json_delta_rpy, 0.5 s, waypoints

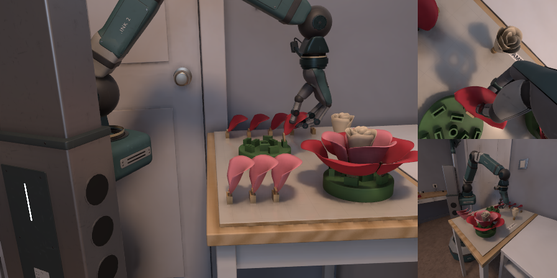R 311 -417 100, -26 54 -80, 34 -72 -60, 0, tips 15 39 124, 20 51 125, 4 51 123. Base. Camera -610 -664 329, 85 46 -27, 46 -88 -5

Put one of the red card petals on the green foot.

{"arm": {"position": {"x": 1.1, "y": -3.8, "z": -19.6}, "thumb": {"thumb_x": 1.1, "thumb_y": 8.1, "thumb_z": -2.5}, "index": {"index_x": 0.0, "index_y": -4.4, "index_z": -1.7}, "middle": {"middle_x": 0.3, "middle_y": -2.0, "middle_z": -0.8}}}
